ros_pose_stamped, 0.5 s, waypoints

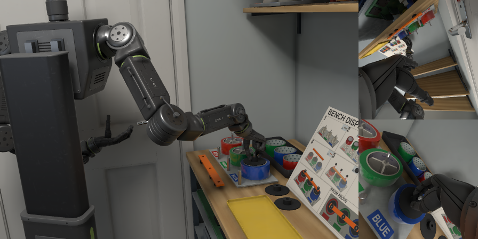R 265 -575 82, 0 0 -100, 70 -71 0, 16, tips 12 24 104, 20 51 105, 5 55 105, -9 36 47, -18 35 43. L 251 -72 204, 28 -39 88, -1 91 41, 81, tips 13 10 103, 18 -89 104, 3 -90 105, -11 -90 102, -24 -88 86. Base. Camera -1088 -735 607, 92 29 -27, 28 -96 -7
right_pose: {position: {x: 0.2651, y: -0.5745, z: 0.0818}, orientation: {x: -0.925, y: -0.381, z: -0.001, w: 0.002}}
right_gripper: {position: 0.0161}
right_thumb: {thumb_x: 0.0121, thumb_y: 0.0240, thumb_z: 0.1040}
right_index: {index_x: 0.0195, index_y: 0.0508, index_z: 0.1049}
right_middle: {middle_x: 0.0047, middle_y: 0.0545, middle_z: 0.1052}
right_ring: {ring_x: -0.0086, ring_y: 0.0360, ring_z: 0.0467}
right_little: {little_x: -0.0184, little_y: 0.0348, little_z: 0.0427}
left_pose: {position: {x: 0.2509, y: -0.0720, z: 0.2041}, orientation: {x: 0.208, y: 0.137, z: 0.035, w: 0.968}}
left_gripper: {position: 0.0806}
left_thumb: {thumb_x: 0.0126, thumb_y: 0.0105, thumb_z: 0.1033}
left_index: {index_x: 0.0177, index_y: -0.0891, index_z: 0.1042}
left_middle: {middle_x: 0.0033, middle_y: -0.0896, middle_z: 0.1052}
left_ring: {ring_x: -0.0105, ring_y: -0.0901, ring_z: 0.1021}
left_little: {little_x: -0.0236, little_y: -0.0879, little_z: 0.0857}
base: {forward: 0.0000, left: 0.0000, turn_left: 0.000}

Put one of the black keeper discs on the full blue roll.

right_pose: {position: {x: 0.2650, y: -0.5753, z: 0.0857}, orientation: {x: -0.925, y: -0.381, z: -0.001, w: 0.002}}
right_gripper: {position: 0.0209}
right_thumb: {thumb_x: 0.0120, thumb_y: 0.0225, thumb_z: 0.1042}
right_index: {index_x: 0.0196, index_y: 0.0524, index_z: 0.1050}
right_middle: {middle_x: 0.0047, middle_y: 0.0562, middle_z: 0.1053}
right_ring: {ring_x: -0.0090, ring_y: 0.0355, ring_z: 0.0472}
right_little: {little_x: -0.0178, little_y: 0.0340, little_z: 0.0435}
left_pose: {position: {x: 0.2509, y: -0.0722, z: 0.2041}, orientation: {x: 0.208, y: 0.137, z: 0.035, w: 0.968}}
left_thumb: {thumb_x: 0.0126, thumb_y: 0.0103, thumb_z: 0.1033}
base: {forward: -0.0001, left: 0.0001, turn_left: 0.000}
